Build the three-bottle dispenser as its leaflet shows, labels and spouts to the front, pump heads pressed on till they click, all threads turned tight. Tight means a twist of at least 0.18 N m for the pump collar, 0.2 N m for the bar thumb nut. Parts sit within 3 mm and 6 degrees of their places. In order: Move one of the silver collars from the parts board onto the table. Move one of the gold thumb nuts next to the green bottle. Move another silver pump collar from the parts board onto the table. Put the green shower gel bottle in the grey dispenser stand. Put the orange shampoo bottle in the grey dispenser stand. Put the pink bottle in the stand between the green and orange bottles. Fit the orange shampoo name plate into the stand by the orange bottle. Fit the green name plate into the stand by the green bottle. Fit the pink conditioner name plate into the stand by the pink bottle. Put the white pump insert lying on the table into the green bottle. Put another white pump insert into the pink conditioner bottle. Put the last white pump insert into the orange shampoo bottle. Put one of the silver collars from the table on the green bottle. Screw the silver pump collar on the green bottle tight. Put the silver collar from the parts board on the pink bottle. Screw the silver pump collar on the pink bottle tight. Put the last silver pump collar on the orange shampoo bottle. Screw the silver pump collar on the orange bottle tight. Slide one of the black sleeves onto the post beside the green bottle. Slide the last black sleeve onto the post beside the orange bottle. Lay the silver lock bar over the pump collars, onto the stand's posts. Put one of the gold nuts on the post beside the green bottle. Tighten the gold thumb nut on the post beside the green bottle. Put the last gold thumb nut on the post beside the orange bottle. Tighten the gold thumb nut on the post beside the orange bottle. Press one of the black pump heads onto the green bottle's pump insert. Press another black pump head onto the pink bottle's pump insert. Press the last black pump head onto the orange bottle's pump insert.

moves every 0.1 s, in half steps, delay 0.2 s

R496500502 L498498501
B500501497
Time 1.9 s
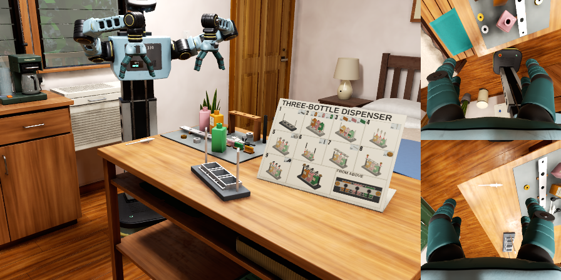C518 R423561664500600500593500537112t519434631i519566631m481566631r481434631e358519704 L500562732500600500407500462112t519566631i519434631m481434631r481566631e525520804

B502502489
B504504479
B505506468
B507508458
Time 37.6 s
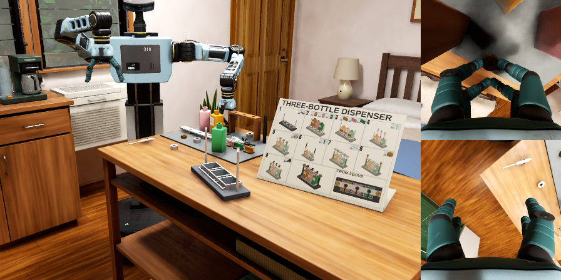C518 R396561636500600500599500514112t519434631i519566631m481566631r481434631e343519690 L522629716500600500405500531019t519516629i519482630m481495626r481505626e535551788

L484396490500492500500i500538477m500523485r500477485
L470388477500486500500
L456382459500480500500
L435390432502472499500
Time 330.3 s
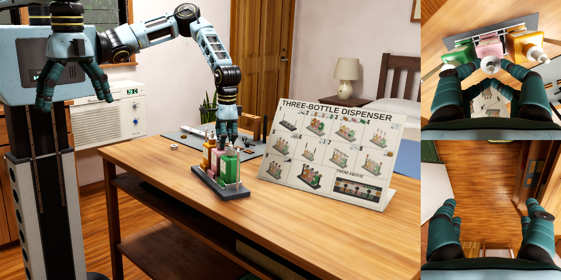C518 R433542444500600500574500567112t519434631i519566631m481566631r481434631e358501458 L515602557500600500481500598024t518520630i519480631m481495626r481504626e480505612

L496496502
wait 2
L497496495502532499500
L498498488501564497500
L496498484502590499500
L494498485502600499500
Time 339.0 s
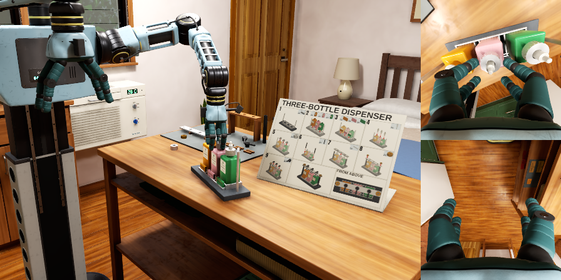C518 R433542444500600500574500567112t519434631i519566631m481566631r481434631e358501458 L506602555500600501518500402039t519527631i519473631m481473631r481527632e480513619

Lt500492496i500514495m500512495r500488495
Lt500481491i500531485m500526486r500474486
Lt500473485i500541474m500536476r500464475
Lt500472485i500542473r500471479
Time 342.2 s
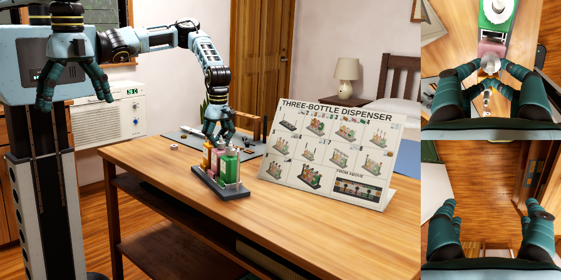C518 R433542444500600500574500567112t519434631i519566631m481566631r481434631e358501458 L508602560500600500413500450024t519519630i519479631m481495626r481505626e479516624

L501498502498526501500
L501498502498526501500
L499498503500526500500
L499498503500526500500
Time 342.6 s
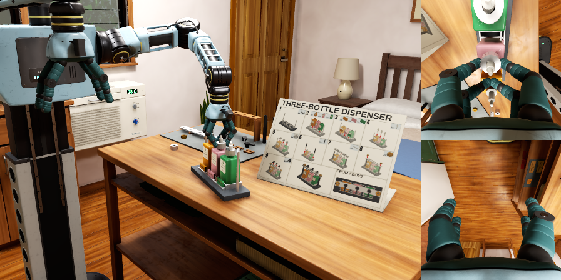C518 R433542444500600500574500567112t519434631i519566631m481566631r481434631e358501458 L509602560500600500407500464024t519519630i519479631m481495626r481505626e479517624

L501498502500526500500
L496498500500498500500
hold
hold
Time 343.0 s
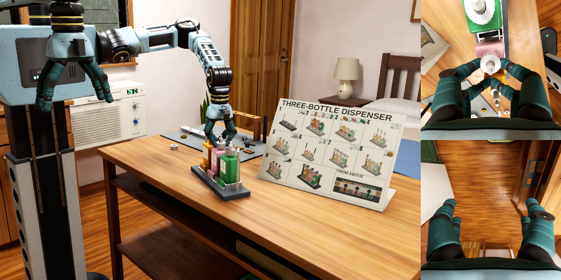C518 R433542444500600500574500567112t519434631i519566631m481566631r481434631e358501458 L509602560500600500403500476024t520519630i519479631m481495626r481505626e479517624

hold
hold
hold
hold
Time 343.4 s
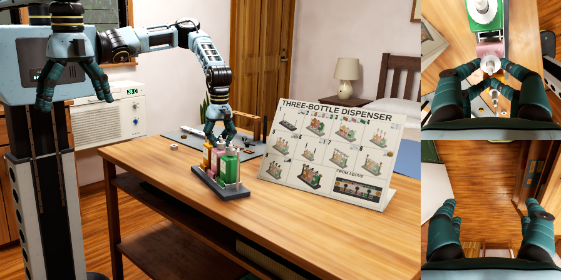C518 R433542444500600500574500567112t519434631i519566631m481566631r481434631e358501458 L509602560500600500404500471024t519519630i519479631m481495626r481505626e479516624

hold
L496496502501502502500
L498496501501512502500t499471486i500545469m500527480
L501496502500522500500
L500498500500520500500
L498498501
hold
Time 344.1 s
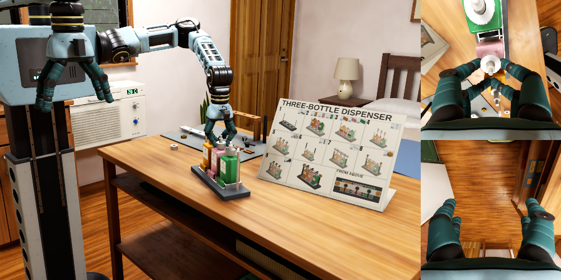C518 R433542444500600500574500567112t519434631i519566631m481566631r481434631e358501458 L509602560500600500403500477024t519519630i519480631m481495626r481505626e479516624

hold
hold
L496498502498510501500
L498498501498514501500
L498498501498514501500
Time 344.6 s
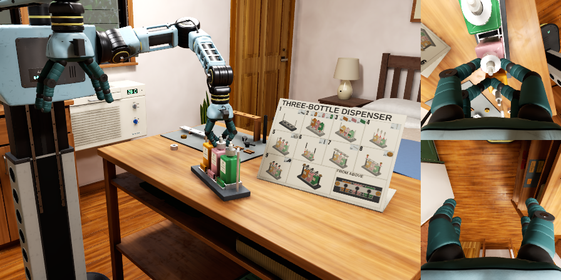C518 R433542444500600500574500567112t519434631i519566631m481566631r481434631e358501458 L509602560500600500402500480024t519519630i519480631m481495626r481505626e479516624

hold
hold
L496498500
hold
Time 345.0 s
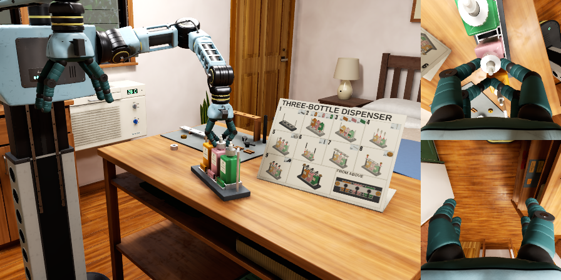C518 R433542444500600500574500567112t519434631i519566631m481566631r481434631e358501458 L510602560500600499401500486024t519520630i519480631m481495626r481505626e479516624

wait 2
Lt500477491i500537479m500521486r500479486
Lt500492498i500514495m500508496r500492496
Lt500501500i500499500m500499500r500501500
Lt500503500i500497500m500497500r500503500
Lt500505500i500495500m500495500r500504500
Lt499510500i500491500m500484503r500516503
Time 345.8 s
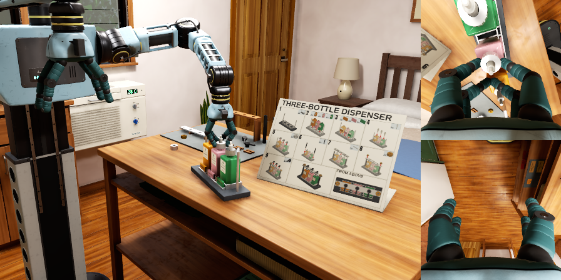C518 R433542444500600500574500567112t519434631i519566631m481566631r481434631e358501458 L510602560500600499401500487026t520521631i519478631m481494626r481506626e479516624

Lm500482504r500518504
Lt499503500i500496500m500484504r500517504
Lm500489502r500511502
Li500501500m500494501
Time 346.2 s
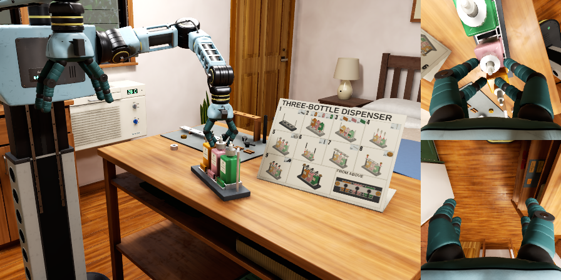C518 R433542444500600500574500567112t519434631i519566631m481566631r481434631e358501458 L510602560500600499401499487043t519530631i519471631m481482629r481518629e479516624

L496494502
L496480502r500502500
L496460502m500499500
L496436500
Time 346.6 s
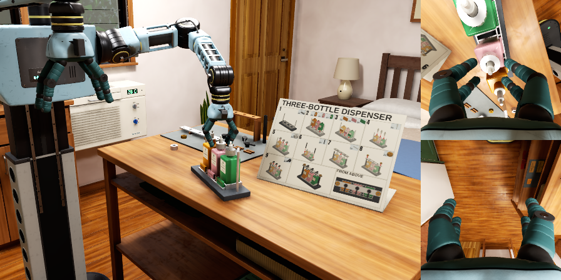C518 R433542444500600500574500567112t519434631i519566631m481566631r481434631e358501458 L510602560499600499401499487043t518529631i519470631m481472631r481528631e479516624

L496414500
L496394500
L496384502
L496396502
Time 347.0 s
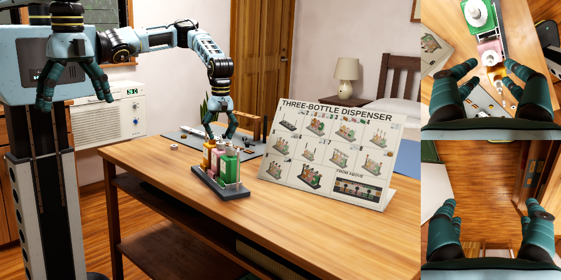C518 R433542444500600500574500567112t519434631i519566631m481566631r481434631e358501458 L510594560500600499401500487043t518529631i519470631m481471631r481529631e477517627

L498416501e497484499
L496446502e500488496
Le502492495
hold
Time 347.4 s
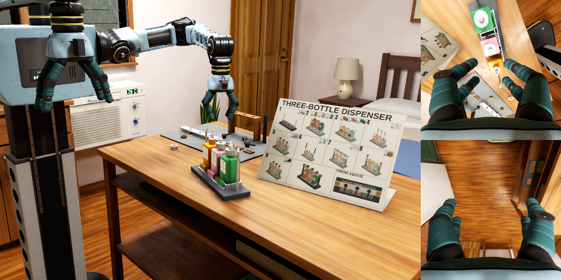C518 R433542444500600500574500567112t519434631i519566631m481566631r481434631e358501458 L509577560500600499401500487043t518529631i519470631m481471631r481529631e476516630

hold
hold
hold
hold
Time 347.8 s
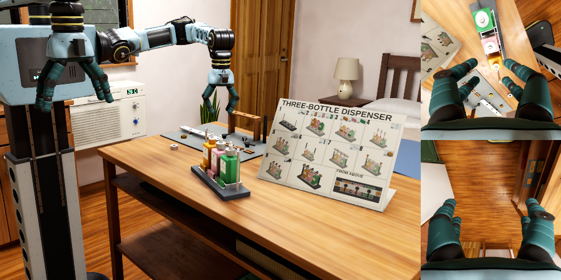C518 R433542444500600500574500567112t519434631i519566631m481566631r481434631e358500458 L510574560500600499401499487043t518529631i519470631m481471631r481529631e476515630

L496496502502494499500
L498492505504486498500
L499486512503474496500e496482500
L501482520504460495500e493480504
L501476529503446494500e487472509
L504472538505432493500e484470513
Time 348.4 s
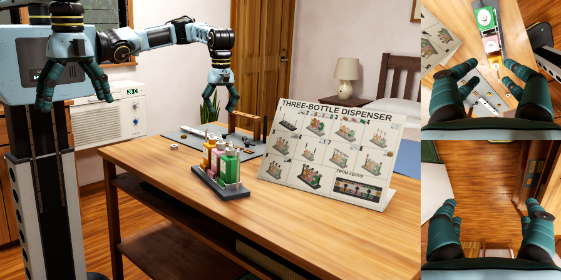C518 R433542444500600500574500567112t519434631i519566631m481566631r481434631e358501458 L510573561500600500402500481043t518529631i519470631m481471631r481529631e476515630

L504470547504420491500e478466518
L504470556504410491500e473466525
L502470564502402490500e466468531
L499472572500396491500e462474535
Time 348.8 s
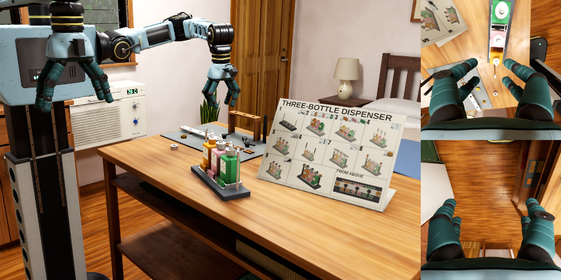C518 R433542444500600500574500567112t519434631i519566631m481566631r481434631e358501458 L511569566503600503414504449043t518529631i519470631m481471631r481529631e473511632

L495476577499394494500e459482539
L492482576495394496500e459494542
L488488572495396498500e462504540
L484494565494402501500e466514538
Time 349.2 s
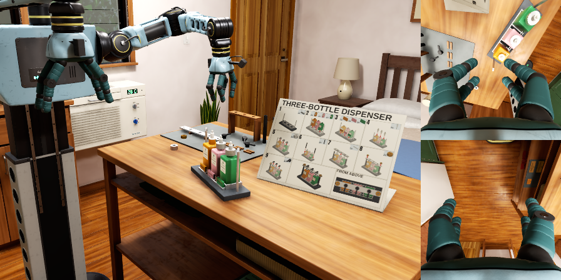C518 R433542444500600500574500567112t519434631i519566631m481566631r481434631e358501458 L512565576505600505454507412043t518529631i519470631m481471631r481529631e467506638

L483500554493412504500e469520536
L483504545493424504500e474522529
L483506533493440504500e479522524
L485506523496456505500e485522519
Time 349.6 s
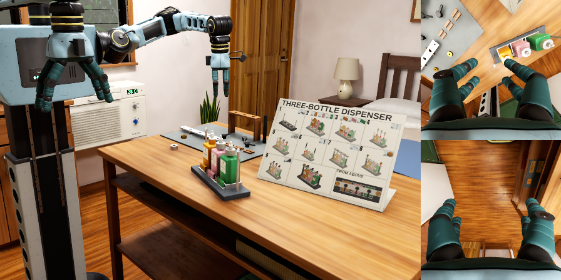C518 R433542444500600500574500567112t519434631i519566631m481566631r481434631e358501458 L510564587503600503507503400043t518529631i519470631m481471631r481529631e460507645

L488502515497472504500
L491500509499484503500
hold
hold
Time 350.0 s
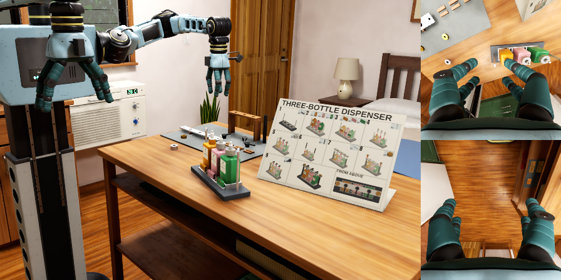C518 R433542444500600500574500567112t519434631i519566631m481566631r481434631e358501458 L508565591500600500535500406043t518529631i519470631m481471631r481529631e457510649

hold
L496502502500496500500
L486514512499476498500
L474530525499452498500
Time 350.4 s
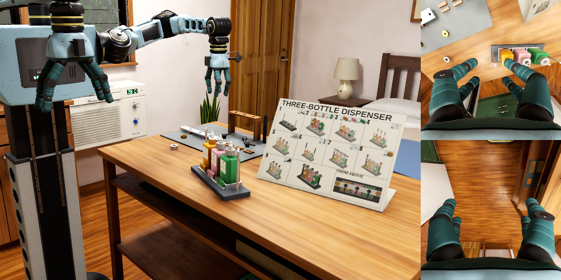C518 R433542444500600500574500567112t519434631i519566631m481566631r481434631e358501458 L508565592500600500538500407043t518529631i519470631m481471631r481529631e456510649

L453554549499422498500
L437576569500400500500
L423592583500392500500
L417598588498392501500e420462519
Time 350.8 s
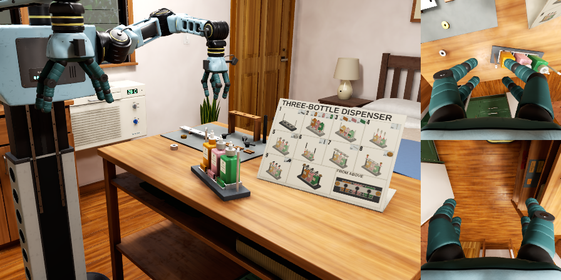C518 R433542444500600500574500567112t519434631i519566631m481566631r481434631e358501458 L505569595500600500556500417043t518529631i519470631m481471631r481529631e452507651

L416602591498398501500e426466514
L415604592498402501500e437472508
L415604592500406500500e450474503
L415604592501406502500e464480501
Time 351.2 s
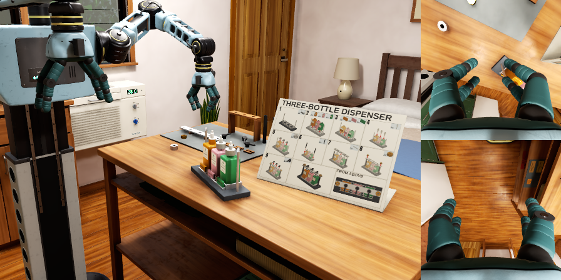C518 R433542444500600500574500567112t519434631i519566631m481566631r481434631e358501458 L493585609501600500593499463043t518529631i519470631m481471631r481529631e439500654

L415604592501404502500e479488499
L415606589500398500500e491496500
L421604586500390500500e502510504
L426598579500386500500e506522508
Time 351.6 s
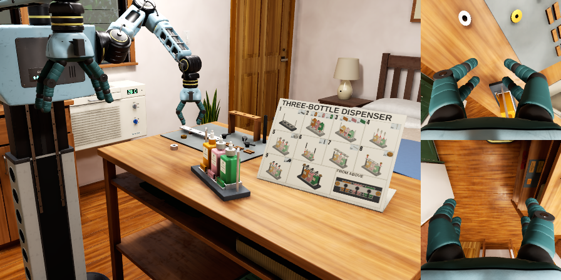C518 R433542444500600500574500567112t519434631i519566631m481566631r481434631e358501458 L481603623500600499599500515043t518529631i519470631m481471631r481529631e432497655

L442580562501406502500e510526511
L460556541501434502500
L477532521503464501500
hold
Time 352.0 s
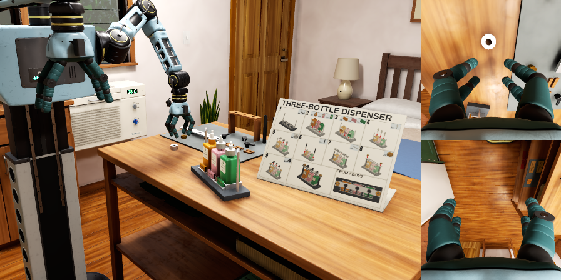C518 R433542444500600500574500567112t519434631i519566631m481566631r481434631e358501458 L469619636501600499574500568043t518529631i519470631m481471631r481529631e432499656

hold
L496500502500498500500
hold
hold
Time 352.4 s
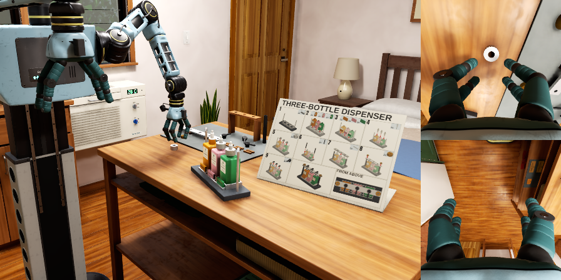C518 R433542444500600500574500567112t519434631i519566631m481566631r481434631e358501458 L467623639500600500562500578043t518529631i519470631m481471631r481529631e433501656

hold
L498516501502500499500
L498532501
L498548501
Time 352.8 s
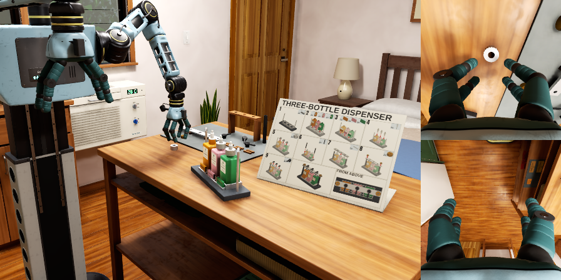C518 R433542444500600500574500567112t519434631i519566631m481566631r481434631e358501458 L467623639500600500562500579043t518529631i519470631m481471631r481529631e433501656

L496554502
L498548501
L498534501
L497518499
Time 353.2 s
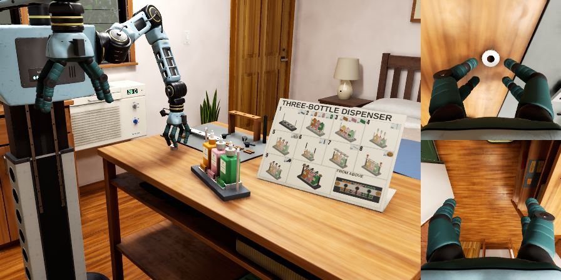C518 R433542444500600500574500567112t519434631i519566631m481566631r481434631e358501458 L467629639500600500562500579043t518529631i519470631m481471631r481529631e438506657

hold
hold
hold
hold
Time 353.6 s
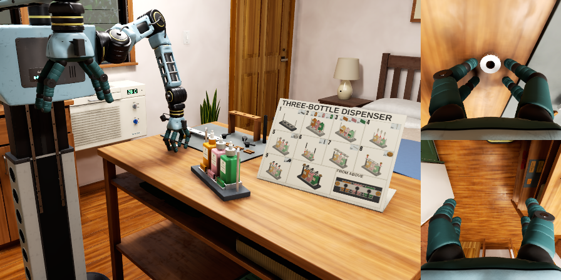C518 R433542444500600500574500567112t519434631i519566631m481566631r481434631e358501458 L467634639500600500562500579043t518529631i519470631m481471631r481529631e441509657

hold
hold
L497500499
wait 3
Lt500489500i500512500m500511500r500489500
hold
Lt500492500i500508500m500508500r500492500
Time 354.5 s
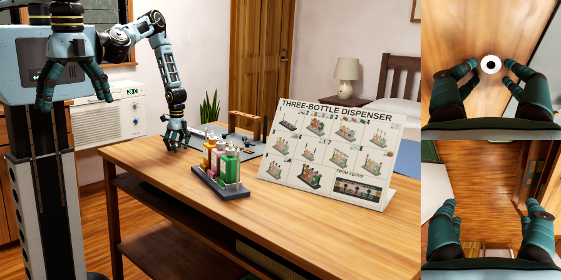C518 R433542444500600500574500567112t519434631i519566631m481566631r481434631e358501458 L467634639500600500562500579042t518529631i519471631m481471631r481529631e441509657

Lt500494498i500512496m500511497r500489497
Lt500483493i500529487m500525489r500475489
Lt500473486i500542475m500537477r500463477
Lt500473486i500541475m500530480r500470480
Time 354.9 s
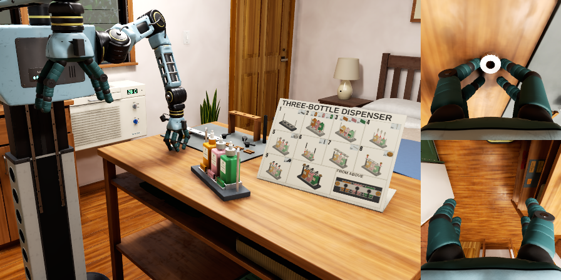C518 R433542444500600500574500567112t519434631i519566631m481566631r481434631e358501458 L467634639500600500562500579027t518521631i519478631m481484630r481516630e441509657

Lt500473487i500542475m500523485r500477485
Lt500475489i500540477m500521487r500479487
Lt500476489i500539478m500520488r500480488
Lt500476490i500538479m500519489r500481489
Lt500477490i500537480m500518489r500482489
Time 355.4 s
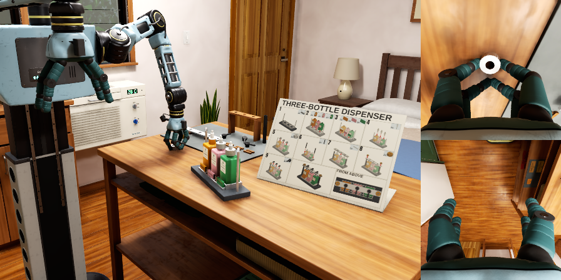C518 R433542444500600500574500567112t519434631i519566631m481566631r481434631e358501458 L467634639500600500562500579024t518519630i519479631m481495626r481505626e441509657

Lt500478491i500537481
L498476501i500536482m500517490r500483490
L498434501i500535482m500516490
L497418499t501479492m500516491r500484491e448442495
L497436499i500535483
Li500534483m500515491
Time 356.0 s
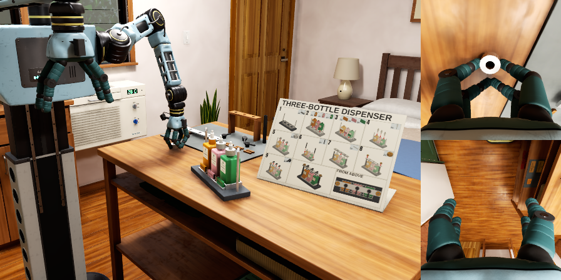C518 R433542444500600500574500567112t519434631i519566631m481566631r481434631e358501458 L467631639500600500562499579024t518519630i519479631m481495626r481505626e439507657

L497486499r500485491
Lt499480492i500533484m500514492r500486492
L498498501
Li500532485m500513493r500487493
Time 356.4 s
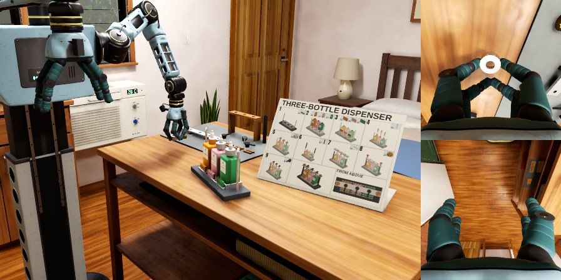C518 R432542444500600500574500567112t519434631i519566631m481566631r481434631e358501458 L467623639500600500562499579024t519519630i519479631m481495626r481505626e434501656

Lt500481493 B503498500
B513493500
B526485500
B538478500
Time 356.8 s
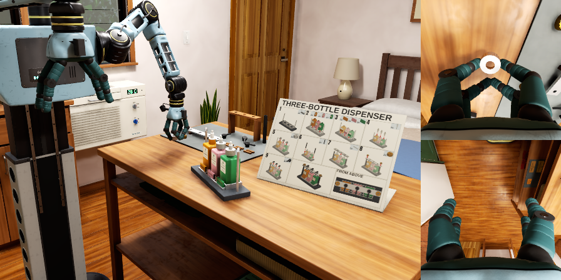C518 R433542444500600500574500567112t519434631i519566631m481566631r481434631e358501457 L467623639500600500562500579025t518519630i519479631m481495626r481506626e434501656

Li500531486m500512493r500488493 B545475500
B546474500
B542476500
B533481500
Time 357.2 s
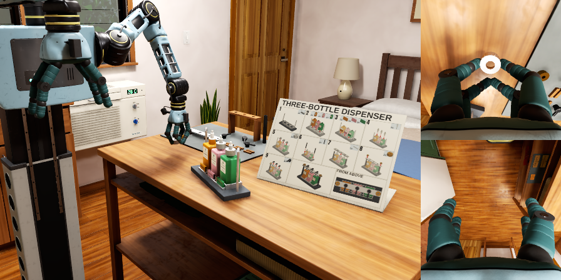C518 R436542427500600500574500567112t519434631i519566631m481566631r481434631e362501441 L470623622501600500562500579025t518519630i519479631m481495626r481506626e437501639

B521488500
hold
hold
hold
